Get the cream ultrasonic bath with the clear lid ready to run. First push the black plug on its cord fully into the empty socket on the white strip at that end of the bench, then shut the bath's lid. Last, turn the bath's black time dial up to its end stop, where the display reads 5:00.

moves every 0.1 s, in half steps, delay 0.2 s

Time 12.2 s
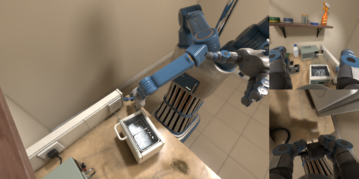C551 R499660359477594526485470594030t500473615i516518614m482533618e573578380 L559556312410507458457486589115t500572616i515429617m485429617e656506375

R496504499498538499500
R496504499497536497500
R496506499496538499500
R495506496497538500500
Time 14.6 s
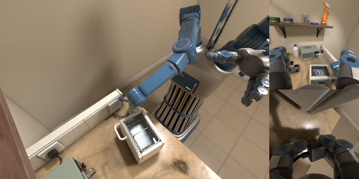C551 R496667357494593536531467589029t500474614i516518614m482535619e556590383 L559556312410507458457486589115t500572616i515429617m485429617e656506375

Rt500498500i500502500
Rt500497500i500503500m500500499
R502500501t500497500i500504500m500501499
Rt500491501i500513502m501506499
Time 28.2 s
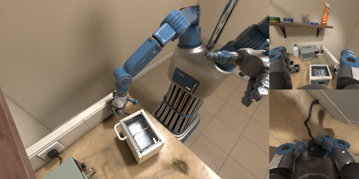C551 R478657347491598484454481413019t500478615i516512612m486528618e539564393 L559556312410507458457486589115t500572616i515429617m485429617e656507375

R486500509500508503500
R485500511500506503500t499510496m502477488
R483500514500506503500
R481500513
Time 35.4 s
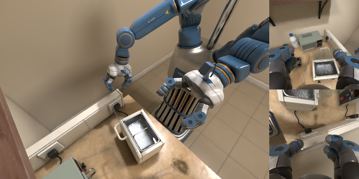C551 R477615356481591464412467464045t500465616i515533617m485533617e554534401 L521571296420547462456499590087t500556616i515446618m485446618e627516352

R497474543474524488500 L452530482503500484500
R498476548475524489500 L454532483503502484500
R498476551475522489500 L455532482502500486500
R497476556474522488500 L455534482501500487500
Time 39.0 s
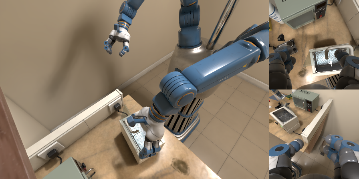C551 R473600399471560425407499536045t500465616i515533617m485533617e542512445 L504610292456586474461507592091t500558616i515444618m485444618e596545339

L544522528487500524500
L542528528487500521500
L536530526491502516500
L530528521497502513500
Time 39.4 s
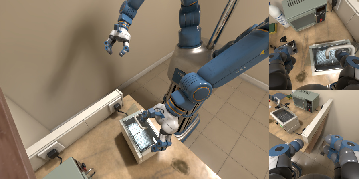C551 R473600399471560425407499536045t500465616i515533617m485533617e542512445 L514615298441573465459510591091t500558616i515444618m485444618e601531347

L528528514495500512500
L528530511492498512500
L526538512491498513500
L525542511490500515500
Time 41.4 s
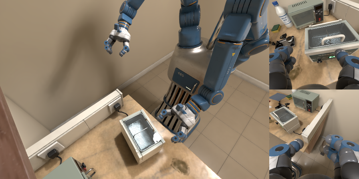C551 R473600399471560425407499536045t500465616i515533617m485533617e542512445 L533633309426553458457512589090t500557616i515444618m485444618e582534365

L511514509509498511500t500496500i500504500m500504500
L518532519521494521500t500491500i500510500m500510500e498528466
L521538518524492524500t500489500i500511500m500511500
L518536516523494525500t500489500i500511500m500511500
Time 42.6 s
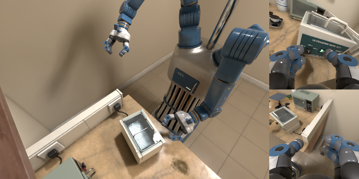C551 R473600399471560425407499536045t500465616i515533617m485533617e542512445 L538653315411531466455454576037t500530616i515470618m485470618e583559342

L498534499520494523500t500488496i500510497m500510497
L494530498518496519500t500499501i500501501m500501501
L490518496511498512500t500496498i500503499m500503499e502532491
L487506494503498505500t500490496i500509497m500509497e496512502
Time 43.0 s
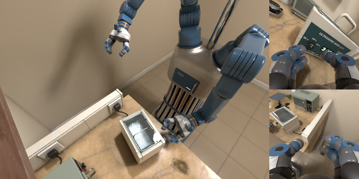C551 R473600399471560425407499536045t500465616i515533617m485533617e542512445 L538661314408521467462435566024t500523614i515476616m485476616e586572335

L476500487t500503501i500499501m500499501e493504505
L472500483e493502505
L481500489
hold
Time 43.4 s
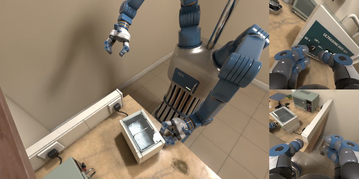C551 R473600399471560425407499536045t500465616i515533617m485533617e542512445 L533662311408519466463433564022t500523614i515478616m485478616e585574336

Lt500502501
hold
hold
hold
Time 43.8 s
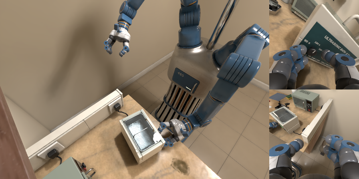C551 R473600399471560425407499536045t500465616i515533617m485533617e542512445 L532662311408519466463433564030t500527616i515475617m485475617e585574336

hold
hold
hold
Lt500495500i500505500m500505500
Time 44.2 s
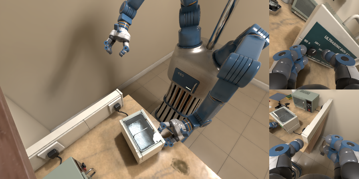C551 R473600399471560425407499536045t500465616i515533617m485533617e542512445 L532662311408519466463433564030t500527616i515475617m485475617e585574336

hold
Lt500495500i500505500m500505500
Lt500495500i500505500m500505500
Lt500495500i500505500m500505500
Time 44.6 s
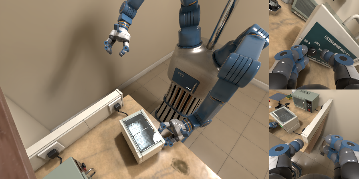C551 R473600399471560425407499536045t500465616i515533617m485533617e542512445 L532662311408519466463433564022t500523616i515478618m485478618e585574336

Lt500495500i500505500m500505500
Lt500495500i500501500m500506500
Lt500495500m500506500
Lt500498498i500504498m500502498
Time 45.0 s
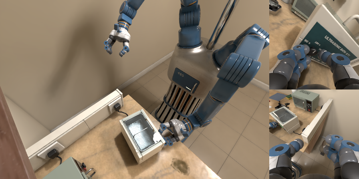C551 R473600399471560425407499536045t500465616i515533617m485533617e542512445 L532662311408519466463433564014t500518616i515481618m485483618e585574336

Lt500498498i500505498m500502498
Lt500496498i500508498m500503498
Lt500497499i500507498
hold
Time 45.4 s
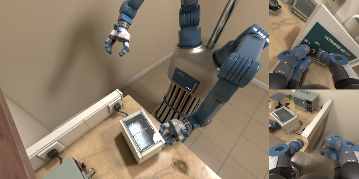C551 R473600399471560425407499536045t500465616i515533617m485533617e542512445 L532662311408519466463433564008t500515615i516483618m485487616e585574336

hold
hold
L499500502i499504498
L499500502493502496500
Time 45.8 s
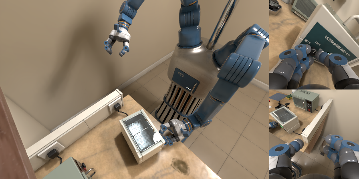C551 R473600399471560425407499536045t500465616i515533617m485533617e542512445 L532662311408519466463433564005t500514614i516485618m485489616e585574336

L499500502479502487500
L499500502470500482500
L497500503466500481500
L497500503466500481500e470496532
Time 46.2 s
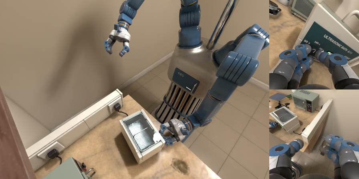C551 R473600399471560425407499536045t500465616i515533617m485533617e542512445 L532662311409522464458445572004t500513614i516485617m485489616e583573338

L497500503466500481500
L497500503466500481500
L499500502466500481500
L499502502466500481500
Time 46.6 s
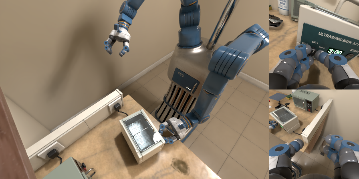C551 R473600399471560425407499536045t500465616i515533617m485533617e542512445 L532662311413525458452472583003t500513614i516485617m485489616e577572344

L499502502467500480500e474504533
L499502502467500480500
L499502502466500481500
L499502502466500481500
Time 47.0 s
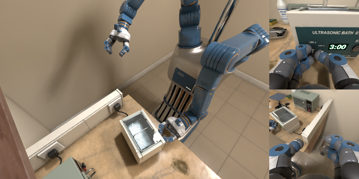C551 R473600399471560425407499536045t500465616i515533617m485533617e542512445 L532662311416526452450501587003t500513614i516486617m485489616e572572350

L497502500466500481500e476510537
L499502502466500481500
L499502502466498481500
L497502500466498481500
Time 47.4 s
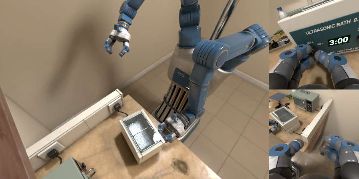C551 R473600399471560425407499536045t500465616i515533617m485533617e542512445 L532662312420525446453529583003t500513614i516486617m485489616e567574358

L498502499466500481500
L500502500466500481500e481518537
L500502500466500481500
L500500500473500485500
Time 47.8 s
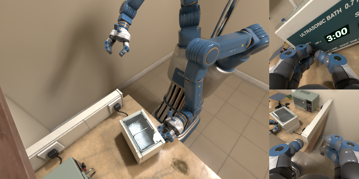C551 R473600399471560425407499536045t500465616i515533617m485533617e542512445 L532663312423522440457553574003t500513614i516486617m485489616e564576363

hold
L498500499497500497500
hold
hold
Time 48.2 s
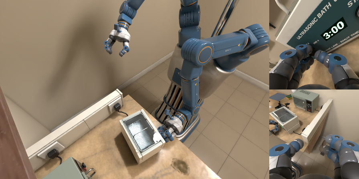C551 R473600399471560425407499536045t500465616i515533617m485533617e542512446 L532663312425519437463567565002t500513614i516487616m485489616e561579368

Lt500501500i499500500m500499500
Lt500506501i499496500m500494501
Lt500511502i499490501m500489502
Lt500512502i499489501m500488502
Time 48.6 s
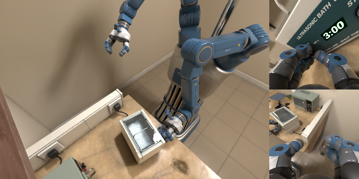C551 R473600399471560425407499536045t500465616i515533617m485533617e542512446 L532663312425519437463567565004t500514614i516487616m484488616e561579368

Li499489501m500490501
Li500494501
Lt500503500
hold
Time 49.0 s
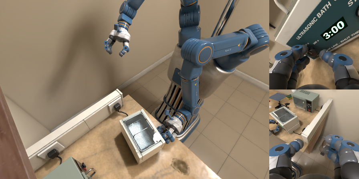C551 R473600399471560425407499536045t500465616i515533617m485533617e542512446 L532663312425519437463567565025t500525616i515476617m484477617e561579368

L502500501506500505500
L502500501519500511500
L503498500528500517500e511486475
L503498500530500518500
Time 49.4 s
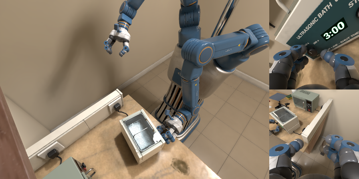C551 R473600399471560425407499536045t500465616i515533617m485533617e542512446 L532663312424520438460561569028t500526616i515476618m484475617e562578366

L502498501528502519500
L503500500530502521500
L500500500531502519500
L500498500530500518500e517496472
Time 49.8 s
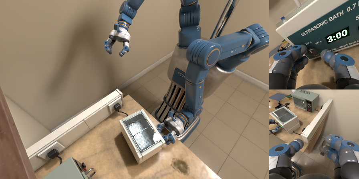C551 R473600399471560425407499536045t500465616i515533617m485533617e542512445 L532663312420522444453537580028t500526616i515476618m484475617e566576359

L502498501530500518500
L501498498530500518500
L501500498530500518500
L500500500528502519500e518504473
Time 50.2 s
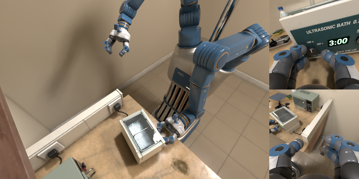C551 R473600399471560425407499536045t500465616i515533617m485533617e542512445 L532663312417523449450511586028t500526616i515476618m484475617e570574353

L500498500530502521500
L500498500531500519500
L498498499530500518500
L498498496530500518500e518502479
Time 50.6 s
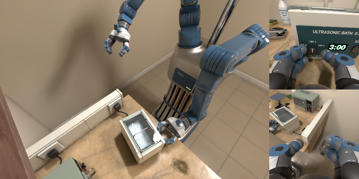C551 R473600399471560425407499536045t500465616i515533617m485533617e542512445 L532663311414521454451483585028t500526616i515476618m484475617e574575346

L498498496530500518500
L498500499530500518500
L498498499528500519500
L498498499528498519500
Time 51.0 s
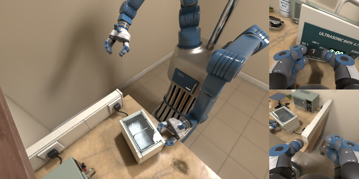C551 R473600399471560425407499536045t500465616i515533617m485533617e543512446 L532662311411519458455457578028t500526616i515476618m484475617e579575341

L497498497522500514500e512506486
L498500499510500506500
hold
L502500501500500500500
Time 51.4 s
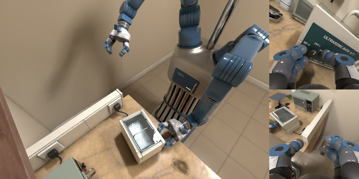C551 R473600399471560425407499536045t500465616i515533617m485533617e542512445 L531662310409515461460441570028t500526616i515476618m484475617e582577338

hold
Lt500495500i500505500m500505500
hold
Lt500495500i500506500
